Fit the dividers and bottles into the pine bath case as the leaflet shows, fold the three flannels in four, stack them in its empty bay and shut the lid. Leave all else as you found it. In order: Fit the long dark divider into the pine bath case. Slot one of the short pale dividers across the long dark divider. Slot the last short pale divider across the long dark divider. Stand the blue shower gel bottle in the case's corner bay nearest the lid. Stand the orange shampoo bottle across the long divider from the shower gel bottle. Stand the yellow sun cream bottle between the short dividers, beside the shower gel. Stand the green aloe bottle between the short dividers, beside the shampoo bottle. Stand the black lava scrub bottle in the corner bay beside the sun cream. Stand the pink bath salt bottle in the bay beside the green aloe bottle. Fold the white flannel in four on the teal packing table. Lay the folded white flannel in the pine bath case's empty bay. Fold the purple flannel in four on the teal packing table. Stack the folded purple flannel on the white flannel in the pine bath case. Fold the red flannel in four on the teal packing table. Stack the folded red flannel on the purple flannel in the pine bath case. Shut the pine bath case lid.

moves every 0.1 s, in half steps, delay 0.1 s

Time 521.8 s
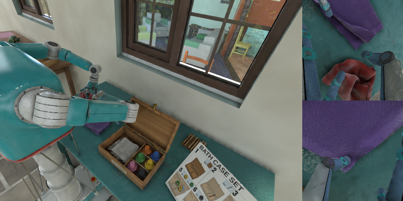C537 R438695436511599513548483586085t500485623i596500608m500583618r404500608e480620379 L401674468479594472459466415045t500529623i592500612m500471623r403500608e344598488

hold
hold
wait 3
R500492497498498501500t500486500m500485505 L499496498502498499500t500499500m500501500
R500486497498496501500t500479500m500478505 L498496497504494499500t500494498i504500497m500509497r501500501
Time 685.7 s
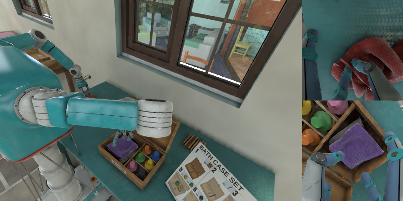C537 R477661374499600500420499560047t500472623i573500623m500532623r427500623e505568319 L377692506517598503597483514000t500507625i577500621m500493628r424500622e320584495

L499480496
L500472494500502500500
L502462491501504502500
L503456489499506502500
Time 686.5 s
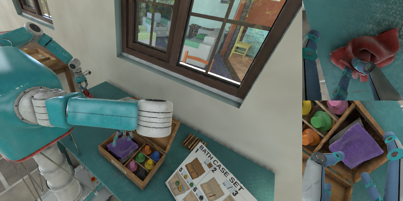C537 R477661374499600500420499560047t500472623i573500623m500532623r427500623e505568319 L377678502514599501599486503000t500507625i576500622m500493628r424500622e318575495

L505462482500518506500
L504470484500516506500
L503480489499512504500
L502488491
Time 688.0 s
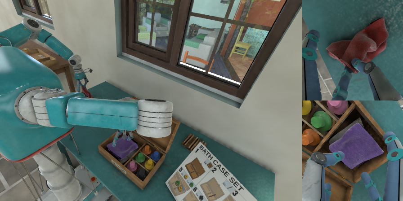C537 R477661374499600500420499560047t500472623i573500623m500532623r427500623e505568319 L379670498509600499599491489000t500507625i576500622m500493628r424500622e319569494

L501492496500506500500e504492499
L502484491501510498500
L504478486501516496500
L506474484501522496500
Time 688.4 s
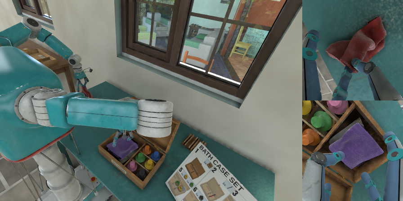C537 R477661374499600500420499560047t500472623i573500623m500532623r427500623e505568319 L379668496510600499598490483000t500507625i576500622m500493628r424500622e319568494

L509468481500526494500
L510464478500530494500
L510460476500532494500
L512460476502534493500
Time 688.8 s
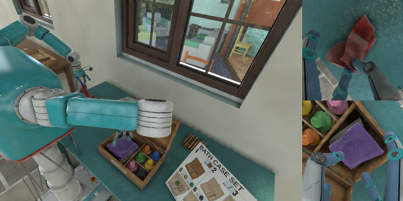C537 R477661374499600500420499560047t500472623i573500623m500532623r427500623e505568319 L381662492514599497592486464000t500507625i576500622m500494628r424500622e316565494

L512460476502534493500
L510462476500532492500
L510462476500532492500
L510462476502532491500
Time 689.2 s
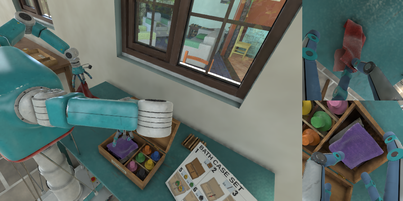C537 R477661374499600500420499560047t500472623i573500623m500532623r427500623e505568319 L384654487518598494580481443000t500507625i576500622m500494628r424500622e313561493

L512464478504532491500
L512466478502532491500e494484495
L512466478501530489500
L510466478503530489500
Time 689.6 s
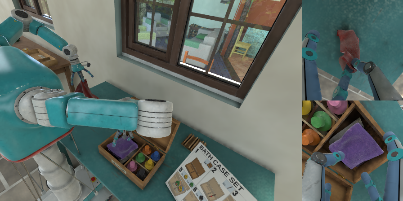C537 R477661374499600500420499560047t500472623i573500623m500532623r427500623e505568319 L387646483523597491562478425000t500507625i576500622m500494628r424500622e311559492

L510468478503532489500
L510468478503532489500
L510468478503532489500
L513466480503530489500
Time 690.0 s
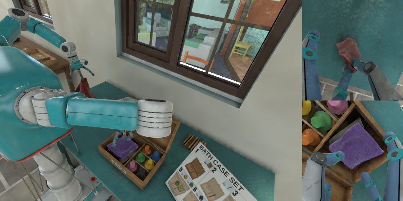C537 R477661374499600500420499560047t500472623i573500623m500532623r427500623e505568319 L389640478529595487541475412000t500507625i576500622m500494628r424500622e309557491

L512468478503530489500
L510468478503532489500m500541468
L511468480503532489500
L511470480504530486500
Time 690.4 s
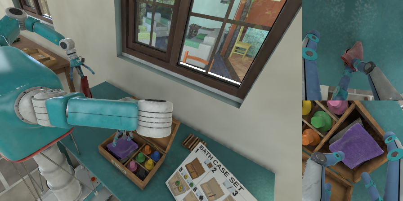C537 R477661374499600500420499560047t500472623i573500623m500532623r427500623e505568319 L392633474533593482518475405000t500507625i576500622m500494628r424500622e307556491

L511470480504530486500
L511470480506530486500
L511472480507530488500
L509472481506528486500e501496498
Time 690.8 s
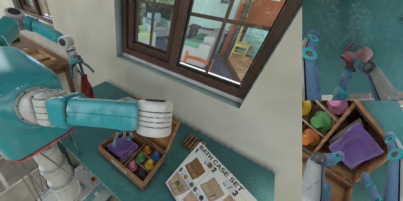C537 R477661374499600500420499560047t500472623i573500623m500532623r427500623e505568319 L394627469538590477493478403000t500507625i576500622m500494628r424500622e306556491

L509472481506528486500
L509472481508530485500
L509474481508530485500
L511472482506528486500
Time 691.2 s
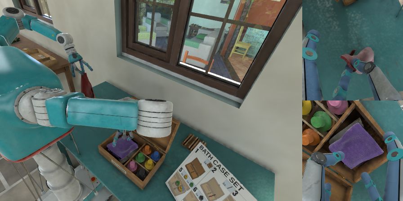C537 R477661374499600500420499560047t500472623i573500623m500532623r427500623e505568319 L397622465542587474470485406000t500507625i576500622m500494628r424500622e305556490

L511472482506528486500
L510474483506528486500
L508476483506526486500
L506480486505522488500
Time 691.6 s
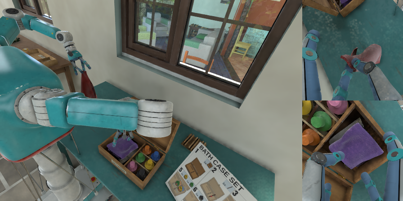C537 R477661374499600500420499560047t500472623i573500623m500532623r427500623e505568319 L399617462545584469450494413000t500507625i576500622m500494628r424500622e305557491

L505484490504516493500
L504488493503510495500
L501492496501506498500
L499494496501504498500
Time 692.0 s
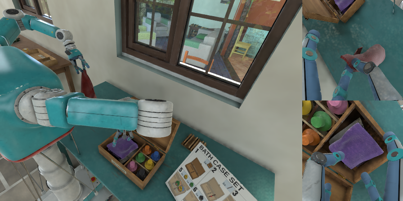C537 R477661374499600500420499560047t500472623i573500623m500532623r427500623e505568319 L400614460546582466441499419000t500507625i576500622m500494628r424500622e305558491

L499496498
hold
hold
E497496
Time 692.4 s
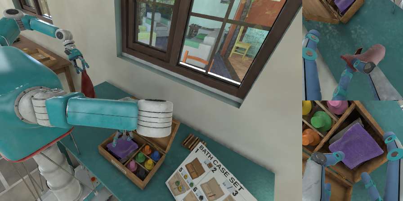C537 R477661374499600500420499560047t500472623i573500623m500532623r427500623e505568319 L400614460546582466440500420000t500507625i576500622m500494628r424500622e305558491

E483478
E465455
E453440
E459446
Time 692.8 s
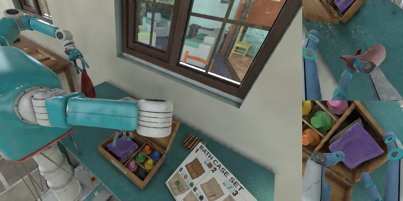C537 R477661374499600500420499560047t500472623i573500623m500532623r427500623e505568319 L400614460546582466440500420000t500507625i576500622m500494628r424500622e305558491

hold
hold
hold
hold
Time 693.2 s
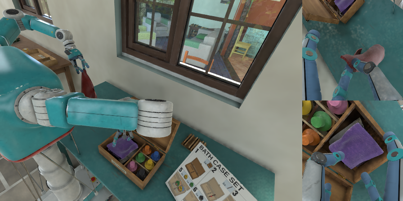C537 R477661374499600500420499560047t500472623i573500623m500532623r427500623e505568319 L400614460546582466440500420000t500507625i576500622m500494628r424500622e305558491

hold
hold
hold
hold
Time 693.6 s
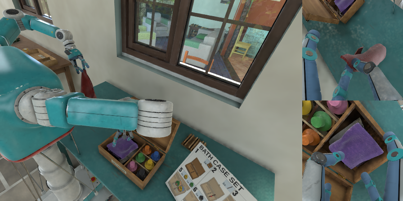C537 R477661374499600500420499560047t500472623i573500623m500532623r427500623e505568319 L400614460546582466440500420000t500507625i576500622m500494628r424500622e305558491

hold
hold
hold
hold
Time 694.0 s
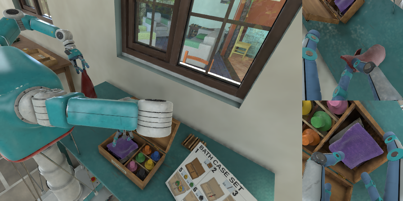C537 R477661374499600500420499560047t500472623i573500623m500532623r427500623e505568319 L400614460546582466440500420000t500507625i576500622m500494628r424500622e305558491

hold
hold
hold
hold
